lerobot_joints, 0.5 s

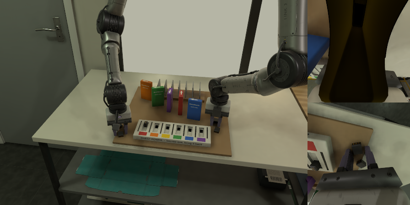R joints 6 26 -56 77 23 -60 -1, 287 -193 22, 0 0 -100, 74 -68 0, 33. L joints 20 21 -125 89 6 -61 -43, 16 109 25, 0 0 -100, -30 95 0, 19. Torso joints 650. Base. Camera 887 405 692, -69 -49 -54, -57 82 -1
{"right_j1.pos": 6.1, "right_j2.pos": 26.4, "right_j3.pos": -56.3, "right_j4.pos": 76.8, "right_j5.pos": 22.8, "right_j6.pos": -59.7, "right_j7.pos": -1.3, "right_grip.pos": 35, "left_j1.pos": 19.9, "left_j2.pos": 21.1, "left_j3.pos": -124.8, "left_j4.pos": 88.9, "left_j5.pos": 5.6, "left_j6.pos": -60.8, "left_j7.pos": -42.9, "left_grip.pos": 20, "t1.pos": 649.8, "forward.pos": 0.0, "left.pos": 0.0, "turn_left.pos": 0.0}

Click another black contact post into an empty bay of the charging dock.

{"right_j1.pos": 6.0, "right_j2.pos": 26.7, "right_j3.pos": -56.2, "right_j4.pos": 77.7, "right_j5.pos": 22.8, "right_j6.pos": -60.2, "right_j7.pos": -1.1, "right_grip.pos": 0, "left_j1.pos": 19.9, "left_j2.pos": 21.1, "left_j3.pos": -124.8, "left_j4.pos": 88.9, "left_j5.pos": 5.6, "left_j6.pos": -60.8, "left_j7.pos": -42.9, "left_grip.pos": 0, "t1.pos": 649.8, "forward.pos": 0.0, "left.pos": 0.1, "turn_left.pos": 0.0}
